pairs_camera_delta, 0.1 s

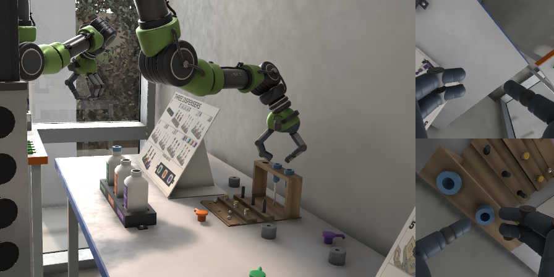R 197 64 1351, -10 97 21, -96 -15 23, 33, tips 0 -26 130, 12 25 131, -12 24 131. L -416 -131 1624, -5 98 20, -90 -13 41, 45, tips 0 32 130, 12 -31 131, -12 -31 131. Base. Camera 464, 5 -98 -20

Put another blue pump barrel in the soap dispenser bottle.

R: position x=+0 y=+8 z=+3 rotation rx=+0.3 ry=+0.1 rz=-0.3 grip=+1 thumb thumb_x=+0 thumb_y=+0 thumb_z=+0 index index_x=+0 index_y=+1 index_z=+0 middle middle_x=+0 middle_y=+0 middle_z=+0 | L: position x=+0 y=+0 z=+0 grip=-1 thumb thumb_x=+0 thumb_y=+0 thumb_z=+0 index index_x=+0 index_y=+0 index_z=-1 middle middle_x=+0 middle_y=+0 middle_z=-1 | base forward=+0 left=+0 turn_left=+0.0
